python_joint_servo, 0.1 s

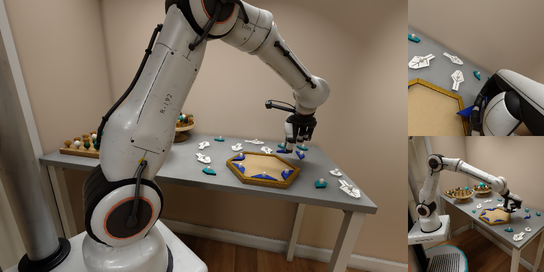R joints 13 20 97 28 41 -70, 716 -47 68, 4 3 -100, 93 35 5, 0, tips 24 50 154, 26 81 157, 9 62 100, -14 58 89, -30 56 80. Torso joints 360. Base. Camera -46 -300 361, 68 66 -32, 70 -71 3
arm.servo_j([0.227, 0.346, 1.685, 0.484, 0.722, -1.227])
arm.gripper.move(0.000)
arm.move_thumb(0.024, 0.050, 0.154)
arm.move_index(0.026, 0.081, 0.157)
arm.move_middle(0.009, 0.062, 0.100)
arm.move_ring(-0.014, 0.058, 0.089)
arm.move_little(-0.030, 0.056, 0.080)
torso.move(0.360)
base.move(0.000, 0.000, 0.000)

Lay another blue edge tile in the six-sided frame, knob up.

arm.servo_j([0.153, 0.279, 1.779, 0.380, 0.560, -0.887])
arm.move_thumb(0.024, 0.051, 0.154)
arm.move_index(0.026, 0.080, 0.156)
arm.move_middle(0.009, 0.062, 0.101)
arm.move_ring(-0.014, 0.057, 0.089)
